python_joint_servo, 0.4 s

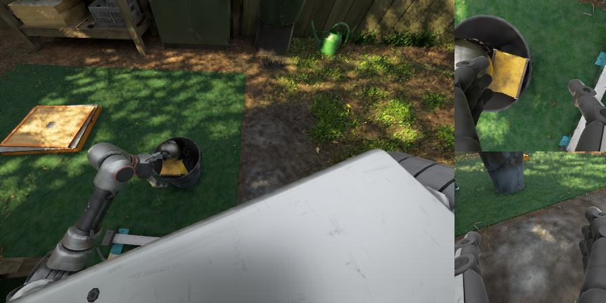R joints -35 26 29 64 130 -81 -36, 192 -469 191, 75 63 -22, 64 -77 -3, 126, tips 0 -75 145, 23 74 147, 0 74 147, -23 74 147. L joints 17 28 -38 125 46 -95 43, 466 125 390, 9 -40 -91, -97 19 -18, 99, tips 0 59 145, 23 -58 147, 0 -57 147, -23 -58 147. Torso joints 282. Camera 113 -25 996, 48 -19 -85, -37 -93 0
right.servo_j([-0.607, 0.456, 0.504, 1.110, 2.266, -1.407, -0.620])
right.gripper.move(0.126)
right.move_thumb(0.000, -0.075, 0.145)
right.move_index(0.023, 0.074, 0.147)
right.move_middle(0.000, 0.074, 0.147)
right.move_ring(-0.023, 0.074, 0.147)
left.servo_j([0.297, 0.481, -0.656, 2.190, 0.810, -1.660, 0.745])
left.gripper.move(0.099)
left.move_thumb(0.000, 0.059, 0.145)
left.move_index(0.023, -0.058, 0.147)
left.move_middle(0.000, -0.057, 0.147)
left.move_ring(-0.023, -0.058, 0.147)
torso.move(0.282)

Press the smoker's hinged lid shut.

left.servo_j([0.478, 0.365, -0.673, 1.995, 0.869, -1.742, 0.803])
left.gripper.move(0.100)
left.move_index(0.023, -0.057, 0.147)
left.move_middle(0.000, -0.059, 0.146)
